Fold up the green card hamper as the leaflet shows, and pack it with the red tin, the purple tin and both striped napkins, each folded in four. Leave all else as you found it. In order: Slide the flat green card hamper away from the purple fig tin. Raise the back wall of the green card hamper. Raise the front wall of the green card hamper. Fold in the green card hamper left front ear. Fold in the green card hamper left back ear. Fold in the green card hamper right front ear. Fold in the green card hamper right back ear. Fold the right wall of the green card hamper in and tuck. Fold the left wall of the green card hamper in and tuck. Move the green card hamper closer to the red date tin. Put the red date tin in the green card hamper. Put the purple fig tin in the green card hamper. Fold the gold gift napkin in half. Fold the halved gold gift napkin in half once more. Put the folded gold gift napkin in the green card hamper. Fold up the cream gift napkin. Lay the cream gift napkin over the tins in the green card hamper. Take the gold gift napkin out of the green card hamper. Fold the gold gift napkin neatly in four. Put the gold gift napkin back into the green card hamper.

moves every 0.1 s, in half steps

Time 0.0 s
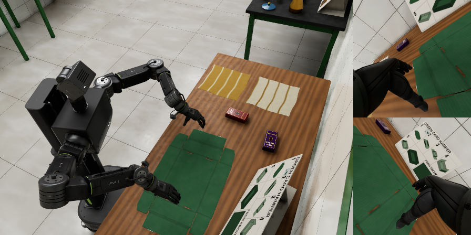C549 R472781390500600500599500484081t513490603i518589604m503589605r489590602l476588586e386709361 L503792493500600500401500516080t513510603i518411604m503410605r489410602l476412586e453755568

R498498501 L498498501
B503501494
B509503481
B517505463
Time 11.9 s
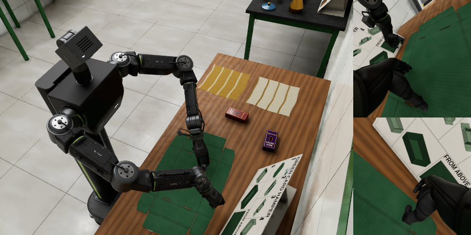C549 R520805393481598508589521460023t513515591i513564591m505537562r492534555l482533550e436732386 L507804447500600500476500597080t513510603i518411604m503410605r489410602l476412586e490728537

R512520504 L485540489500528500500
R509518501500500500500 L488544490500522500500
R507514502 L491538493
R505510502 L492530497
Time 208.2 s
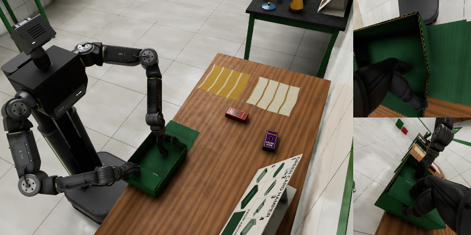C549 R426796425506600507562491578044t513510605i517567605m504566604r490570602l477572592e337756394 L473804470575566494564430533080t514507602i518414605m503410606r490410602l477413586e452715537

Rt500494499i501506500
Rt500500499i500501500m499506502 Lt499502501
Rt500503500m499507503 Lt498503501
Rm499508503
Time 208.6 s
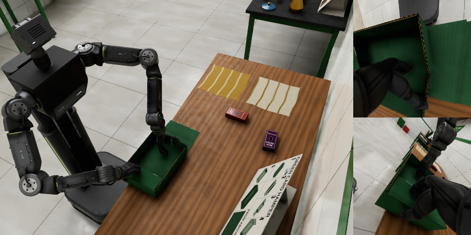C549 R426797425506600506562492578047t513508604i518570605m503566603r490570602l477572592e338756395 L473804470575566494564430533080t513510603i518414605m503410606r490410602l477413586e452715537

Rm500509503 Lt499501500
Rm500510504
L500514504
Rm500508503 L497504503504494499500
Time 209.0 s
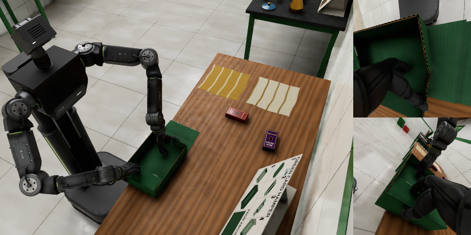C549 R426797425506600506562492578050t513509604i517570605m503573606r490570602l477572592e338756395 L473804470575566494564431533080t513511603i518413605m503410606r490410602l477413586e452715537

L491494505506488500500
Rm500501501 L485484506508478503500
Rm500499500 L479480506508470505500i507479487
Rm499498500 L475484507507464508500i505487491
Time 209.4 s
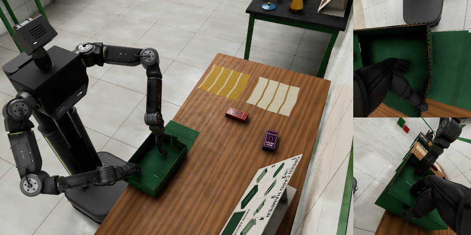C549 R426798425505600506562492578051t513509604i517570605m503575607r490570602l477572592e338756395 L471802472573568506561431538080t513511603i524394595m503410606r490410602l477413586e452713537

Rm500497500 L475490507505460509500i499500500
Rm500495499 L474496510505458509500i494513508
Rm500494499 L474500510505456509500i494516509
Rm500494499 L474500510505456509500i496512506
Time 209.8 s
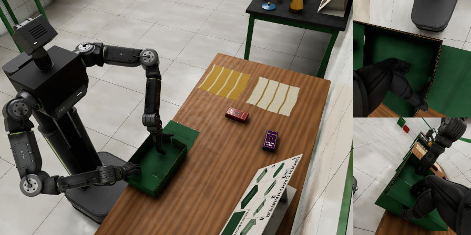C549 R426798425505600506562493578050t512509604i517570605m503573606r490570602l477572592e338756395 L467801474566571524554432550080t513511603i519407603m503410606r490410602l477413586e452714535

Rm500494499 L476500509504456509500
L475500507504456509500e498504484
Rm500495500 L476500509504456509500
L476500509504458509500
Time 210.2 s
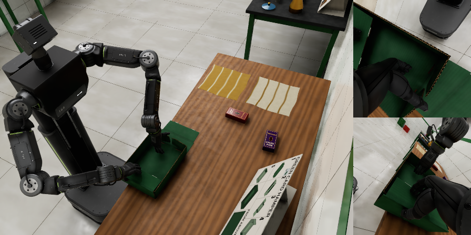C549 R426798425505600505562493578048t512509604i517570605m503570605r490570602l477572592e338756395 L463801475555573540544434560080t513510603i518410604m503410606r490410602l477413586e451714533

Rm501496500 L476502509503460507500
L478504509503464507500
L481508507503470507500
L487516505502478506500
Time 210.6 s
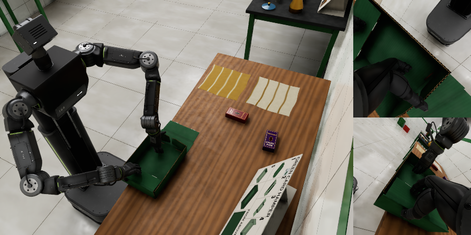C549 R426798425505600505562493578048t512509604i517570605m504569605r490570602l477572592e338756395 L460802477543575551535434567080t513510603i518410604m503410606r490410602l477413586e451715533

L493520505
L495520504
L496516501500498500500
L498516501
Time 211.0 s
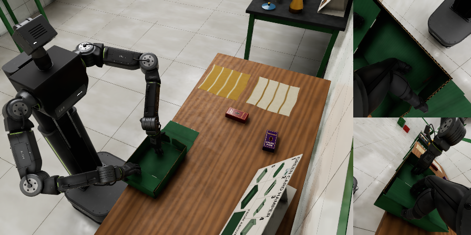C549 R426798425505600505562493578048t512509604i517570605m504569605r490570602l477572592e338756395 L459805477540575553533435568080t512512603i518412605m503411606r490410602l477413586e451717532

L499516503
Rm500497500 Lm500498499
L502516506t502497501
Lt502496502i501495498m500496499
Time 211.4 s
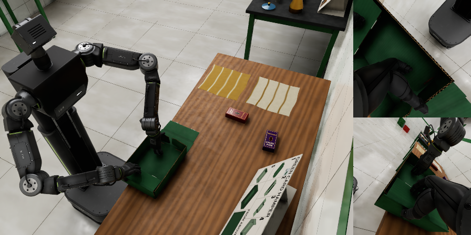C549 R426798425505600506562493578048t512509604i517570605m504569605r490570602l477572592e338756395 L459805476540576552533436569080t512514602i517415606m503413605r490410602l477413586e451718532

L503514507t502495502i501493498
Lt502495502i501492497m500495499
Li501491497
R500504500499500503500t500503500i500497500m500495500r500497500l500497500 Lt502494502i501490496m500495499
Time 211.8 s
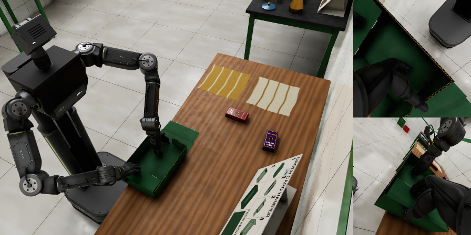C549 R426798425505600506562493578048t512509604i517570605m503569605r490570602l477571592e338756395 L459805476539576552533436569080t513512603i517415606m503412605r490410602l477413586e451718532

R497510497493498505500t500505500i500495500r500495500l500495500 Li501490496m500494499
R493518494488496509500t500505500i500495500m500495500r500495500l500495500 Li501489496
R493522494483494513500t500499500i500495500r500495500l500495500 Li501488495m500494500
R494526496484494515500t500498500i500495500r500495500l500495500
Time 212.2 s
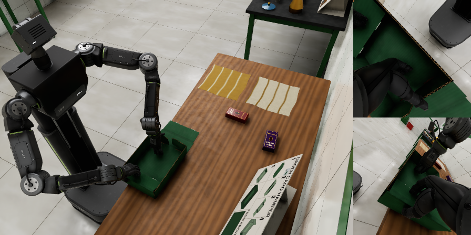C549 R425800424501600500561500579042t512512605i517564605m503569606r490564602l477565592e339755395 L459805477539576551533436569080t513509604i518415605m503411605r490410602l477413586e451718532

R497524499485494512500l500497500 Lt500498501i501487495m500494500
R498520501490494508500t501509499m500498499r500499500 Li501487494
R498514501493496505500 Li501486494
Rt501510499i500497499m500499500l500498500 Li501486494m500493500
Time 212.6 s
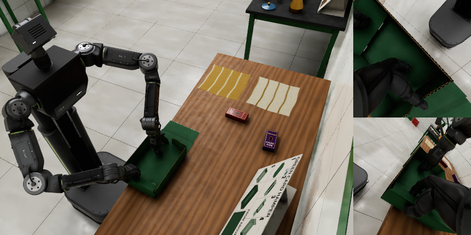C549 R425802424497600495559506581034t513518604i517562605m503566605r490562602l477563592e342755395 L459805477540576551533436570080t513509604i518414605m503411605r490410602l477413586e451718532

Ri500496499m500498500l500497500 Lt500499500i501486494
Rr500499500 Li501485494
hold
Lt500501500i501485493m500492499
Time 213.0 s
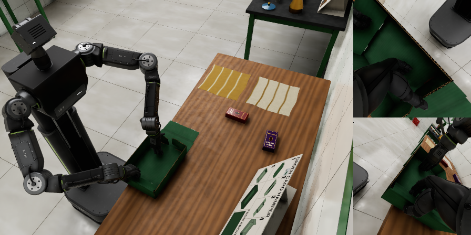C549 R425803424497600494558506581032t513518604i517561605m503565605r490562602l477560592e342755395 L459805477540576551533436570080t513509604i518413605m504411605r490410602l477413586e451718532

Li501486493
Lt500501500i501486493
Lt500501500m500492499
Li501486493
R496506495499498503500 Lm499492499
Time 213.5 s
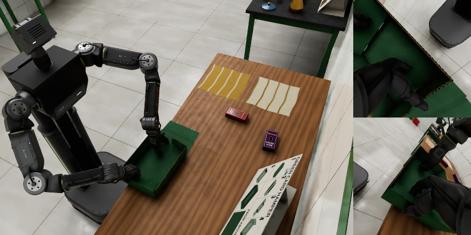C549 R425803424497600494558507581032t513518604i517561605m503565605r490562602l477560592e342755395 L459805477540576551533436570080t513511603i518413605m504411605r490410602l477413586e451718532

R492508490 Li501485492
R491512488497496503500 Lm499491499
R491514488t500502500 Li501484492
Rt500502500
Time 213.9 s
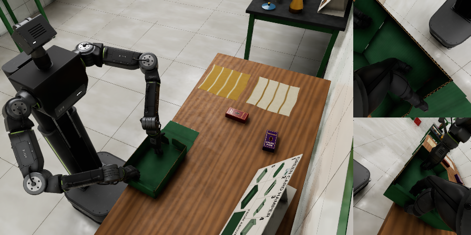C549 R424804423496600493557508582029t513522604i517561605m503564605r490562602l477560592e342755395 L459805477539576551533436570080t513511603i517413605m503411605r490410602l477413586e451718532

R496510495 Li501484492
hold
R497508499 Li502483491
hold
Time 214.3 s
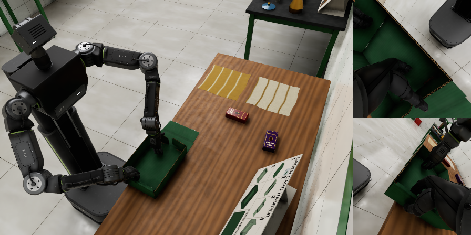C549 R423805423496600493557508582027t514523604i517561605m503564605r490562602l477560592e342755395 L459805477540576551533436570080t513511603i517412605m503411605r490410602l477413586e451718532

Lm499491499
Li502483491
Li502483491
Li502483491m499491499
hold
Li502483491
hold
Rt500502500i500495500m500497500l500498500 Li502482490
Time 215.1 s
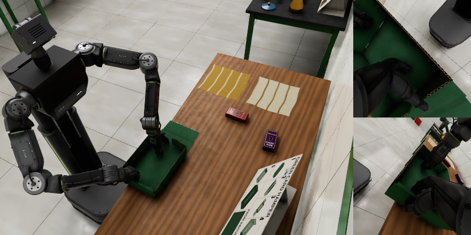C549 R423805423496600493557508582027t514523604i517561605m503564605r490562602l477560592e342755395 L459805477539576551533436570080t513511603i517412604m503410605r490410602l477413586e451718532

hold
Lm499491499
hold
Lm499491499
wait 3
